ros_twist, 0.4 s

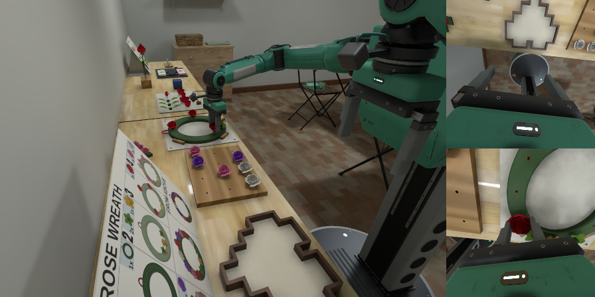R 536 -470 61, 1 0 -100, 37 -93 0, 39. L 409 199 326, 0 0 -100, 0 -100 0, 110. Camera 715 477 520, -19 -84 -51, -98 22 1

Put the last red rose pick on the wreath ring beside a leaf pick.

right_twist: {linear: {x: -0.001, y: 0.000, z: -0.031}, angular: {x: 0.00, y: 0.00, z: 0.00}}
right_gripper: {position: 0.035}
left_twist: {linear: {x: 0.000, y: 0.001, z: 0.000}, angular: {x: 0.00, y: 0.00, z: 0.00}}
left_gripper: {position: 0.110}
